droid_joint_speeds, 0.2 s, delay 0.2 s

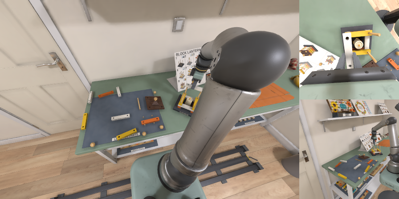R joints 38 12 5 102 -1 66 99, 423 -253 158, 0 0 -100, -75 66 0, 21. Torso joints 379. Base. Camera 9 133 588, 64 -15 -75, -22 -98 0

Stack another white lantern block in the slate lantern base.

[0.27, 0.06, 0.32, 0.12, -0.09, -0.17, 0.08, 1.00, 0.000, 0.000, 0.000, 0.00]
